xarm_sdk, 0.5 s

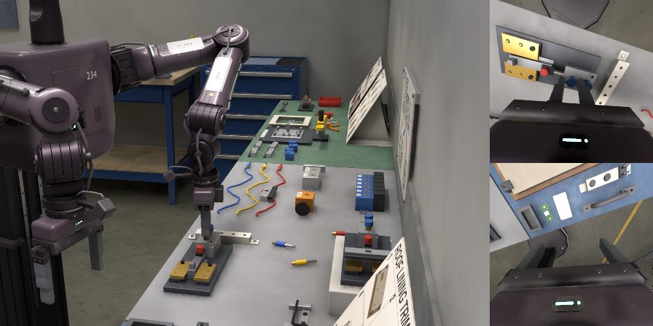R 384 -343 211, 0 0 -100, 0 -100 0, 110. L 351 165 86, 0 0 -100, -42 91 0, 26. Base. Camera 1018 -998 694, -41 86 -31, 90 43 -1
right.set_servo_cartesian([384.1, -342.6, 210.8, -179.9, 0.1, 0.0])
right.set_gripper_position(850)
left.set_servo_cartesian([350.6, 165.1, 85.6, -179.9, -0.1, -155.3])
left.set_gripper_position(199)
base.move(0.0, 0.0, 0.0)

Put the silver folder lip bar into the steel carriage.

right.set_servo_cartesian([383.9, -342.3, 210.8, -180.0, 0.1, 0.0])
left.set_servo_cartesian([350.0, 167.2, 95.3, -180.1, -0.2, -154.0])
left.set_gripper_position(190)
base.move(0.0, 0.1, 0.0)
